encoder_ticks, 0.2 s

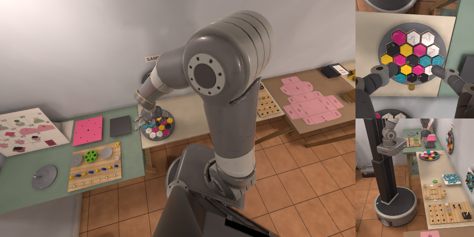R joints -53 24 14 121 -18 40 -61, 248 415 180, -1 3 -100, -53 84 3, 62, tips 0 -43 169, 30 124 157, 0 42 171, -30 121 160. Torso joints 830. Base. Head 19 64. Camera -2 176 878, 41 14 -90, 32 -95 0
1448,2323,2205,3428,1842,2499,1358,62,0,-43,169,30,124,157,0,42,171,-30,121,160,830,0,0,2048,2261,2779

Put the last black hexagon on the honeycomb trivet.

1447,2322,2207,3427,1841,2510,1355,63,0,-45,169,30,124,157,0,41,171,-30,125,156,830,0,0,2048,2260,2778
